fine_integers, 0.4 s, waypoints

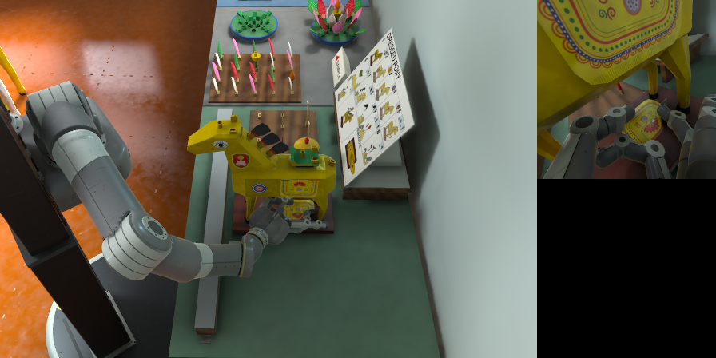R 526 -237 58, 87 42 -24, 31 -87 -39, 38, tips 0 2 168, 30 122 160, 0 63 178, -30 -25 119. Base. Camera -23 -949 1266, 35 52 -78, 82 -57 -1
52646,-23735,5762,-21393,-381,-15183,3760,0,206,16803,3034,12167,15980,0,6296,17789,-3034,-2535,11925,0,0,0

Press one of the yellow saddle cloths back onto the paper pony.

53768,-24687,5521,-22369,685,-14495,3821,0,166,16828,3034,12177,15990,0,6262,17791,-3034,-2517,11854,0,0,0
